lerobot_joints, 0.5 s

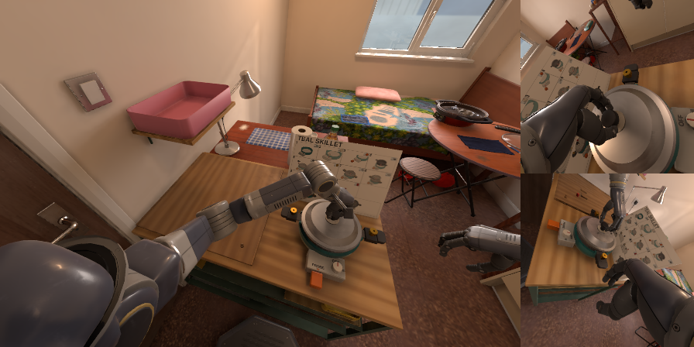R joints 80 64 -60 78 92 -96 -65, 432 -426 192, 0 0 -100, 53 85 1, 39, tips 15 20 124, 24 74 126, 6 74 125, -10 40 66, -21 38 60. L joints -3 55 -53 73 42 -71 3, 520 -129 142, 0 1 -100, -59 80 1, 30, tips 16 -23 124, 24 -68 125, 6 -68 125, -10 -43 56, -22 -42 51. Torso joints 608. Base. Camera 112 22 674, 69 21 -69, 30 -96 0
{"right_j1.pos": 80.0, "right_j2.pos": 63.6, "right_j3.pos": -60.3, "right_j4.pos": 78.4, "right_j5.pos": 91.6, "right_j6.pos": -96.0, "right_j7.pos": -64.5, "right_grip.pos": 41, "right_thumb_x.pos": 14.7, "right_thumb_y.pos": 19.7, "right_thumb_z.pos": 124.1, "right_index_x.pos": 23.6, "right_index_y.pos": 73.9, "right_index_z.pos": 125.8, "right_middle_x.pos": 5.9, "right_middle_y.pos": 73.9, "right_middle_z.pos": 125.3, "right_ring_x.pos": -9.9, "right_ring_y.pos": 40.1, "right_ring_z.pos": 65.8, "right_little_x.pos": -21.3, "right_little_y.pos": 38.5, "right_little_z.pos": 59.5, "left_j1.pos": -2.8, "left_j2.pos": 54.9, "left_j3.pos": -53.5, "left_j4.pos": 73.4, "left_j5.pos": 41.5, "left_j6.pos": -70.9, "left_j7.pos": 3.1, "left_grip.pos": 31, "left_thumb_x.pos": 15.9, "left_thumb_y.pos": -23.4, "left_thumb_z.pos": 124.3, "left_index_x.pos": 24.2, "left_index_y.pos": -68.1, "left_index_z.pos": 125.4, "left_middle_x.pos": 6.4, "left_middle_y.pos": -68.3, "left_middle_z.pos": 125.1, "left_ring_x.pos": -10.0, "left_ring_y.pos": -42.6, "left_ring_z.pos": 55.7, "left_little_x.pos": -21.7, "left_little_y.pos": -41.6, "left_little_z.pos": 51.0, "t1.pos": 608.2, "forward.pos": 0.0, "left.pos": 0.0, "turn_left.pos": 0.0}

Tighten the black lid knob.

{"right_j1.pos": 80.0, "right_j2.pos": 63.6, "right_j3.pos": -60.3, "right_j4.pos": 78.2, "right_j5.pos": 91.6, "right_j6.pos": -96.0, "right_j7.pos": -64.6, "right_grip.pos": 41, "right_thumb_x.pos": 14.8, "right_thumb_y.pos": 19.5, "right_thumb_z.pos": 124.2, "right_index_x.pos": 23.5, "right_index_y.pos": 74.0, "right_index_z.pos": 125.8, "right_middle_x.pos": 5.9, "right_middle_y.pos": 74.0, "right_middle_z.pos": 125.2, "right_ring_x.pos": -10.0, "right_ring_y.pos": 40.0, "right_ring_z.pos": 65.8, "right_little_x.pos": -21.3, "right_little_y.pos": 38.9, "right_little_z.pos": 58.9, "left_j1.pos": -10.8, "left_j2.pos": 67.6, "left_j3.pos": -47.6, "left_j4.pos": 40.3, "left_j5.pos": 77.9, "left_j6.pos": -83.3, "left_j7.pos": -69.4, "left_grip.pos": 16, "left_thumb_x.pos": 16.6, "left_thumb_y.pos": -43.5, "left_thumb_z.pos": 119.2, "left_index_x.pos": 22.7, "left_index_y.pos": -59.5, "left_index_z.pos": 123.0, "left_middle_x.pos": 6.1, "left_middle_y.pos": -58.7, "left_middle_z.pos": 121.9, "left_ring_x.pos": -10.1, "left_ring_y.pos": -43.2, "left_ring_z.pos": 55.5, "left_little_x.pos": -21.3, "left_little_y.pos": -41.5, "left_little_z.pos": 50.9, "t1.pos": 608.1, "forward.pos": 0.0, "left.pos": 0.0, "turn_left.pos": 0.0}
